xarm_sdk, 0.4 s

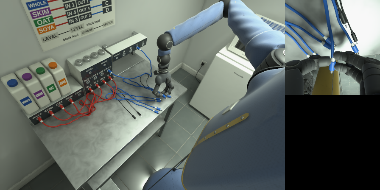R 473 -292 64, -27 13 -95, -37 -93 -2, 5, tips 0 -15 158, 15 11 158, -15 15 160. Base. Camera 244 391 898, 31 -55 -77, -80 -59 10
arm.set_servo_cartesian([473.0, -292.0, 64.4, -178.5, 17.4, -21.2])
arm.set_gripper_position(29)
arm.move_thumb(0.0, -14.5, 157.8)
arm.move_index(15.2, 10.9, 158.4)
arm.move_middle(-15.2, 15.4, 159.8)
base.move(0.0, 0.0, 0.0)

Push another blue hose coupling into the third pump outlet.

arm.set_servo_cartesian([526.9, -263.8, 126.0, -176.3, 18.9, -54.2])
arm.set_gripper_position(0)
arm.move_thumb(0.0, -3.5, 151.8)
arm.move_index(15.2, 5.0, 155.3)
arm.move_middle(-15.2, 4.4, 154.8)
